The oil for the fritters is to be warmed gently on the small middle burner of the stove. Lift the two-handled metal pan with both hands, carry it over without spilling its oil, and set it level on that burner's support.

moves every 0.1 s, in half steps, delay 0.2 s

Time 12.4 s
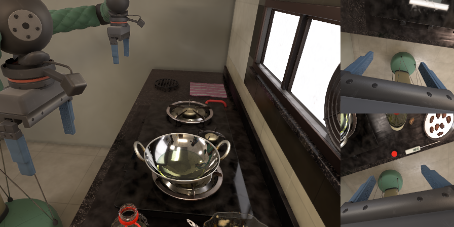C528 R448569335500600500482500402110e348532259 L452566484500600500483500402110e406532599

R498498500 L498498500
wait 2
R498496504500502498500 L502496496500502500500
R501496508500506498500 L509496487500506498500
R507498515500510496500 L524498472500510496500
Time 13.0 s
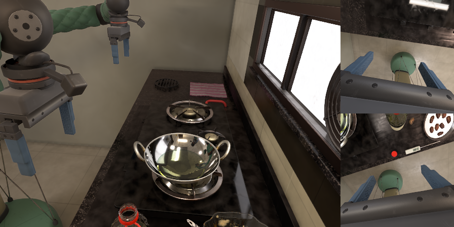C528 R448569335500600500482500402110e348532259 L453566483500600500482500402110e407532599

R512498523500516496500 L538500456499516494500
R517498531499522494500 L551500443499522492500
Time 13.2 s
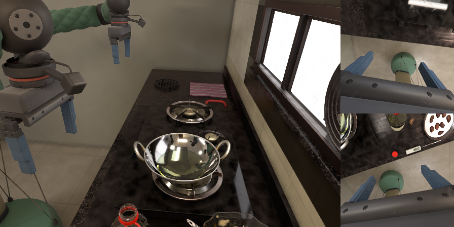C528 R449569337502600500478500402110e350532259 L455566480501600500478500402110e409532596

R519500534499526492500 L558500433499526492500
R520500540499530490500 L563500424499530492500e561496424
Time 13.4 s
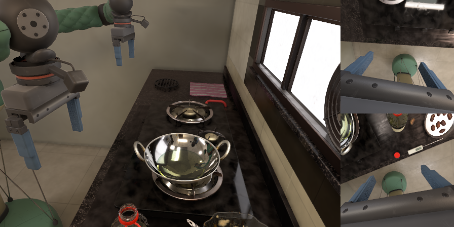C528 R451569340503600499470500404110e352531260 L461566474504600500471501404110e414532591

R520500540501530490500 L565500422499532490500
R520500542501530490500 L567500420499532488500
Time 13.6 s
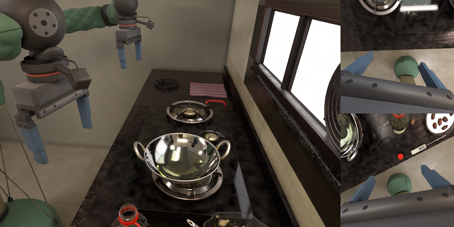C528 R453569344506600498460501408110e355531262 L468567466506600499460501408110e421532583

R520502540499530490500 L567502420499530488500
R522504542499532490500 L569504420499530490500
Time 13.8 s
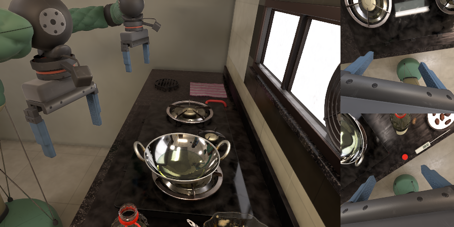C528 R456570348510599498450503414110e359531264 L476567457509600498449503414110e426532575

R522504544499532490500e545496528 L569506420499532490500e547506418
R522506542499532490500e545494528 L569508420499532488500e543504414
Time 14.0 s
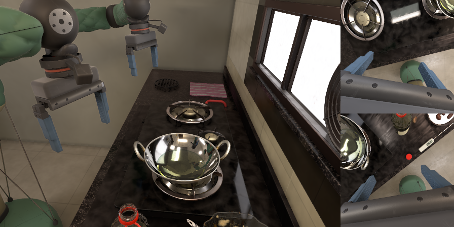C528 R458570353513599496440505420110e362531266 L484568448512599497440505420110e432532567

R520506540499530490460 L567506422499530488460e539510418
R518508541499530490460 L567508422497530490460e537516416
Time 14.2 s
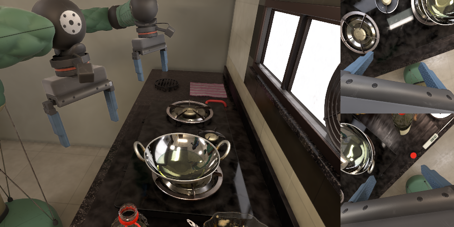C528 R461571357516599494431507428110e366529269 L492569439515599495431507428110e436532558

R520510540499530490460 L569512420497532490460e534514413
R520512540501530490460 L567514422499532488460
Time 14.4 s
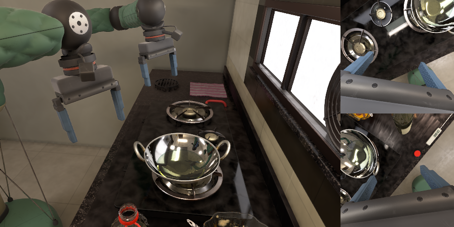C528 R463573361519598491423509437084e370529271 L499570430518598492423509436091e440533550

R520512540501530490500 L567514422499532488464
R519514538499530490500 L567516422499530490500
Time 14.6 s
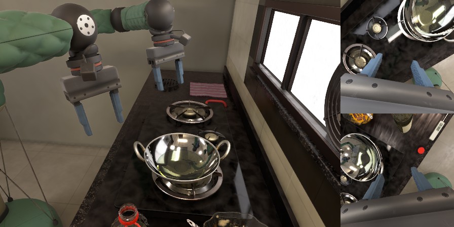C528 R466574365521597489417512446045e374529274 L507572422520597490417512446051e443533542

R519516536499530492500 L567518424499530490500e522520408
R517518537499530490500 L565520424497532488500e520518406
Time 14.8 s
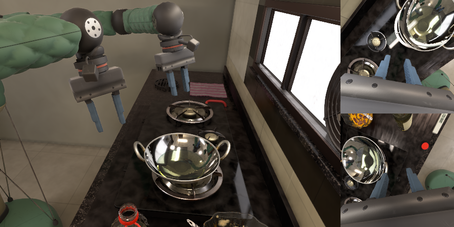C528 R468576369523596487411515456044e378530277 L515574413522597487411514456035e445535532

R517520535499530490500 L564522428497530488500
R517522531499530492500 L562524430499528490500
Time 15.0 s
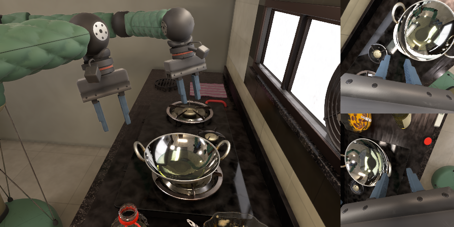C528 R471579373525596484407518467044e382530281 L522577404524596484407517467035e447536524

R518520526499528492500 L556522435499526490500
R514522521499524492500 L547524444497524490500
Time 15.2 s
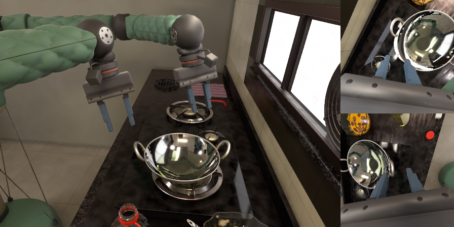C528 R473581376525595481405521478044e386531284 L529580396525595481405520477035e449538514

R510518517499518494500 L540522456497520492500
R507512511500514496500 L530516471499514494500
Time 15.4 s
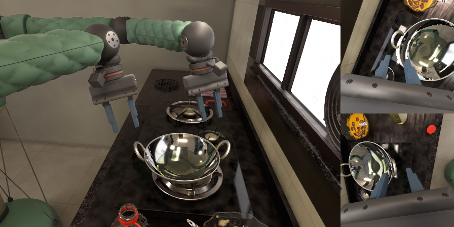C528 R475584378526594478404524487044e389532287 L535584389526594478404523487035e449541506

R505508508500510496500 L517510482500510496500
Re511504511 L507504491
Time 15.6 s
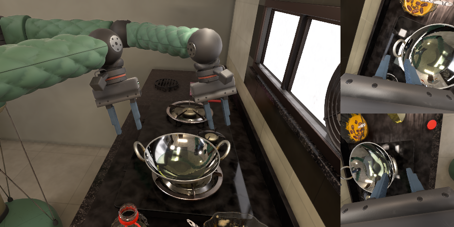C528 R476586379526594476403525492044e390533288 L539586385526594477403525492035e449542501

hold
L498496502500500498500
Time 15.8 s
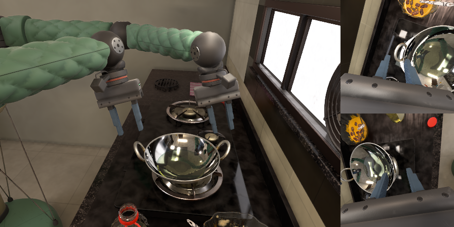C528 R476587380526593476404526494044e391533289 L540587384526594476403525494035e449543499

hold
hold
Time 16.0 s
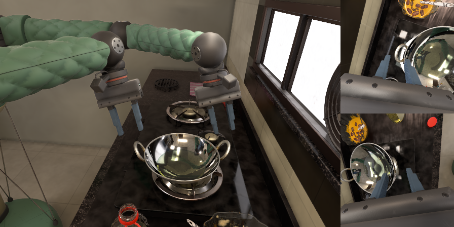C528 R476587380527593476404526494044e391533289 L540587384526593476404526494035e449543499

hold
hold
R497494506 L497494506
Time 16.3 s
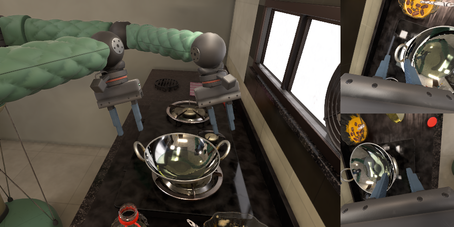C528 R476587380527593476404526494044e391533289 L540587383527593476404526494035e449543499

hold
L496494504
hold
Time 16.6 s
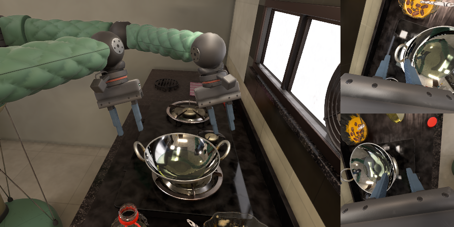C528 R476587380527593476404526494044e391533289 L540587384527593476404526494035e449542500

hold
R504508498 L502508500
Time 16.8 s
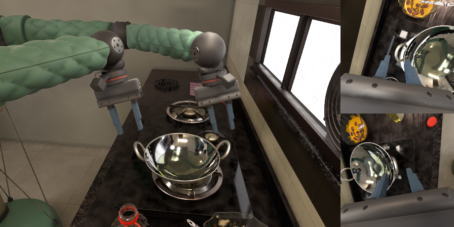C528 R476586380527593476404526494044e391533289 L540586384527593476404526494035e449542500

R507522493 L508520495
R511536491 L511536489e496524458
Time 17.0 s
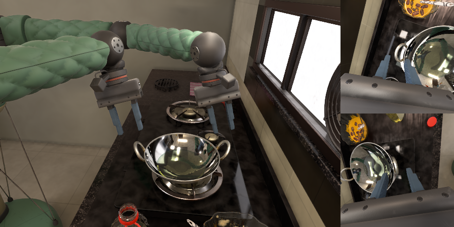C528 R477587380527593476404526494044e391533289 L540587384527593476404526494035e449543499

R513542489 L513542487
R511542489 L513540489
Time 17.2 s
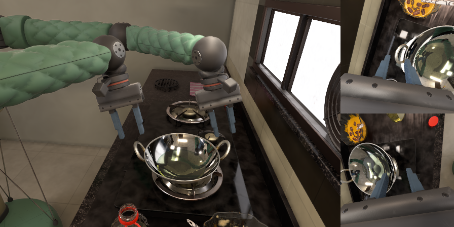C528 R478591378526593476404526494044e391535288 L541591382527593476404526494035e449545497

R509538491500500500460 L509536491498500500466
R508528495500500500460 L506526495
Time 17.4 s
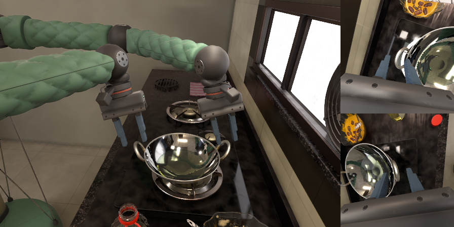C528 R480596377526593476404526494044e391537288 L543596381526593476404526494035e449547494

R504514500500500498460 L504514498
R500504502500500498479 L500504500
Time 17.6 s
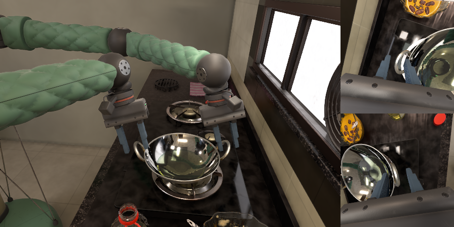C528 R481600376526593476403526494021e391539288 L544600380526593475403525494011e449549493

hold
hold
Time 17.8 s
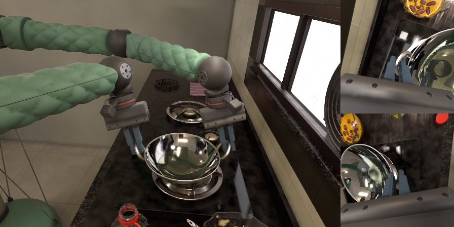C528 R481601376527593476404527495009e391540288 L544600380526593475404526494010e449549492

hold
hold
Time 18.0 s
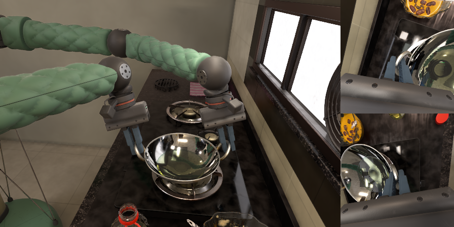C528 R481601376527593476404527495009e391540288 L544600380526593475404526494010e449549492

hold
R498492502 L498496502
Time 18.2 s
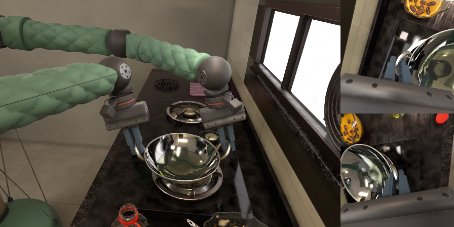C528 R481601376527593476404527495009e391540288 L544600380526593475404526494010e449549492

R498482502 L498486502
R496464502498500500500 L498466502
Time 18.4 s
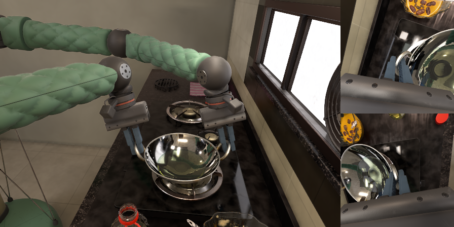C528 R481601376527593476404526495009e391540288 L544600380526593475403525494010e449549492

R494448503 L496448504
R494446505 L495444507
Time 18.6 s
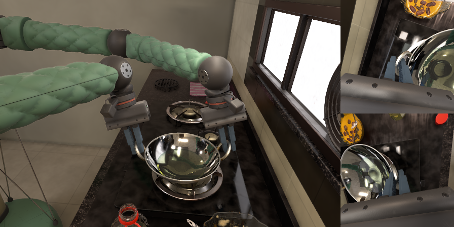C528 R481598375526593476404526495009e391538288 L545598379526594475403525494010e449548492

R494454505 L496454504e499482470
R496474502 L498472502e497492470
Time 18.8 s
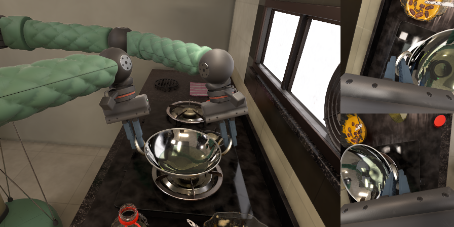C528 R481593376527593475404526495009e391536288 L544593379526593475403525493010e449546492

R500490502
R500496502
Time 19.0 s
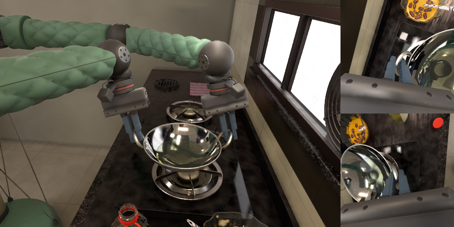C528 R481590376527593475404526495009e391535288 L544590379526593475403525494010e449543492

L500496504
hold
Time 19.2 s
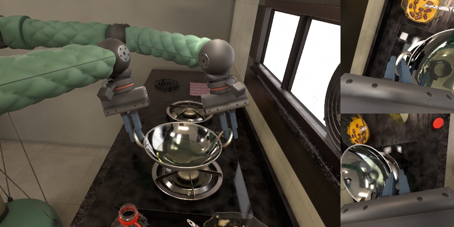C528 R481590376527593475404526495009e391535288 L545590379526593475403525494010e449544492

hold
R499492506500496500500 L499492516502498498500
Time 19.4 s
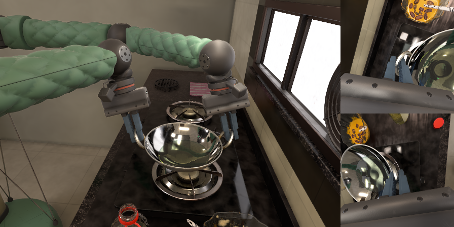C528 R481590376527593475404526495009e391535288 L545590379526593475403525493010e449544492

R507494507500490500500 L507494530502492498500
R517496513500482500500 L514496549500486498500
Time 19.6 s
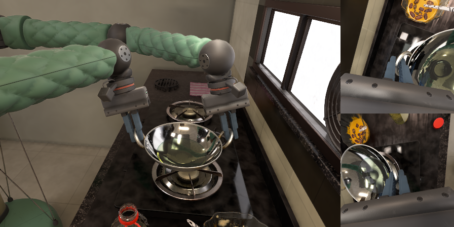C528 R481590376527593476404526494009e391535288 L545590381526593476404525492010e449543493

R526496518498476500500 L520496570500478498500
R534494523498470500500 L522494588500472498500e501504534
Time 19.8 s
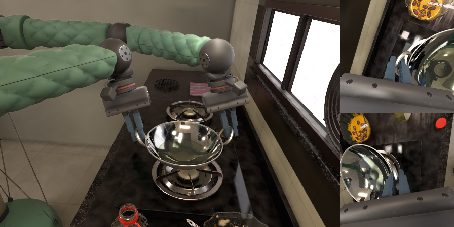C528 R483590377529593478404526488009e391535289 L546590385528593478404525487010e449543496

R543494526500466500500 L523494600500468498500e500500540
R549494528500464500500 L522492607502466498500e500502540
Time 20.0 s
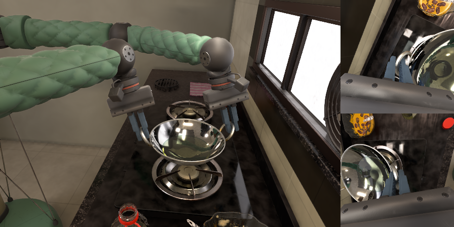C528 R487590379531593481406526477009e392535290 L549590394530593481406526476010e449543502

R551494528500462500500 L520494607502464498500e497504538
R555494529498462498500 L517494605502464500500e495504537
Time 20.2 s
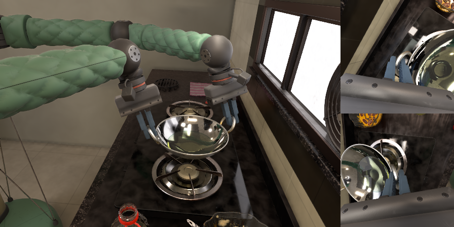C528 R493590382533593486410526465009e394536292 L552590405533593485411526464010e449542510

R557496531498464498500 L515494603502466498500e497506534
R559496531500464498500 L511494599502468498500e499502528
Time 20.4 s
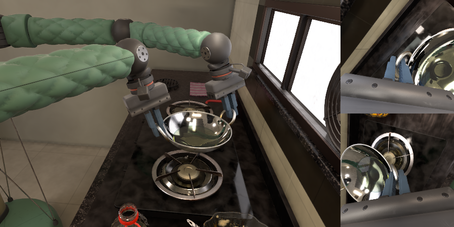C528 R499590385534593491416526452009e396536294 L554590417535593490417526451010e448542517

R561500533500462498500 L507498600502466500500e495504531
R563502534498464498500 L507502598502466500500e494510527
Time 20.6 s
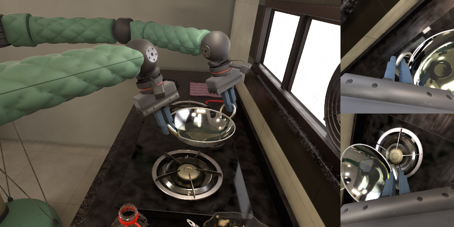C528 R506590388536593496424527441009e399536298 L556590427536593495425526440010e447540523

R565500536498464498500 L506498594502466500500e496506520
R562512537500466498500 L502512586504468502500e495518514
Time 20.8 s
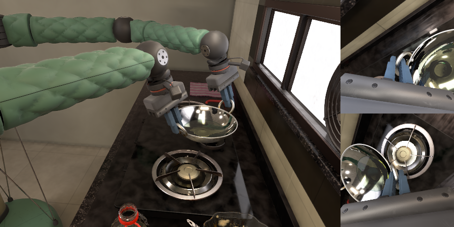C528 R513591392536593501433527430009e402537302 L557590438537593500434526430010e446540529

R561508533500468498500 L501506578502470500500
R549514528498474498500 L498512564502476500500
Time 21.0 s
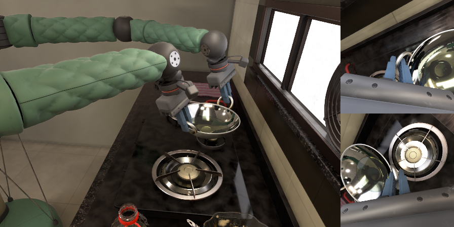C528 R520593396535593506443527422009e406539307 L557592448536593506444527422010e445541534

R540518525498478498500 L495518553502480500500
R529514515498484498500 L497514534502488502500e505512490
